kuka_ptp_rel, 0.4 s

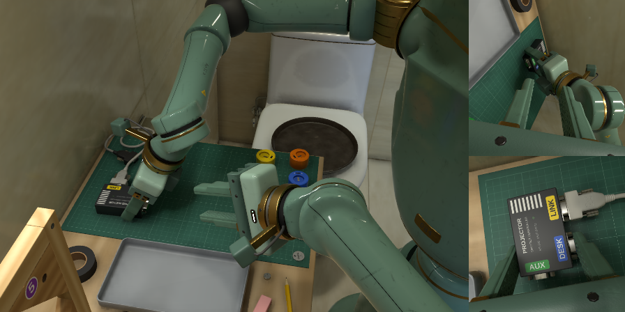R joints 94 45 -97 98 -155 96 66, 596 -287 17, 40 -28 -88, -57 -82 0, 62. L joints 76 22 -71 109 -148 53 -93, 527 -102 153, 44 -79 -43, -3 -49 87, 32. Torso joints 265. Camera 710 353 678, -33 -67 -66, -89 45 0

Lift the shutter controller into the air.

R: PTP_REL {A1 2.39, A2 1.50, A3 0.53, A4 2.55, A5 0.92, A6 1.29, A7 -2.02}
R: GRIP(51.7)
L: PTP_REL {A1 0.00, A2 0.00, A3 0.00, A4 0.13, A5 -0.14, A6 0.10, A7 0.09}
